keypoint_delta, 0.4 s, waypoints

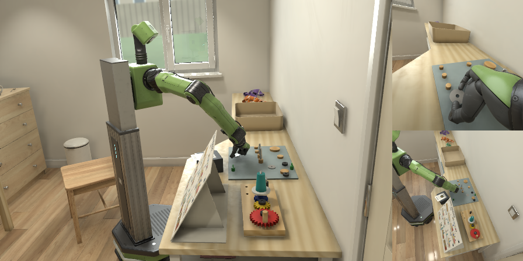R 169 718 1635, -29 91 29, 71 0 70, 18, tips 17 23 107, 17 69 108, 6 43 67, -10 40 59. Base. Camera 737, -2 32 95, 100 6 0

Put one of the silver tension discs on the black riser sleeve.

R501494501508501507486501488t499504498i501493498m500501497r500501498 B500500500
